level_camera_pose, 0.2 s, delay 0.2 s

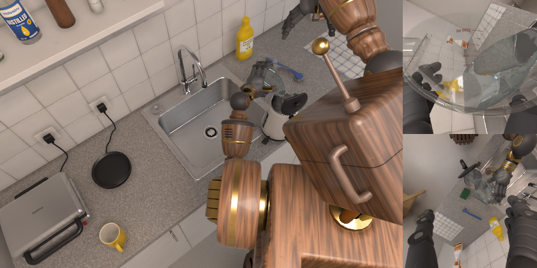R 292 672 790, 0 100 0, -99 0 15, 126, tips 0 -75 145, 23 74 147, 0 74 147, -23 74 147. L 196 956 861, 54 32 78, 11 89 -44, 105, tips 0 66 145, 23 -58 147, 0 -57 147, -23 -54 147. Camera 2133, -7 85 52, 100 8 0
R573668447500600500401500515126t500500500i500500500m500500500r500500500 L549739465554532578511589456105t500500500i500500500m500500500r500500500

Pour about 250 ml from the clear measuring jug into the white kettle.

L549738465553530579508591460091t500460500i500517501m500520500r500521500
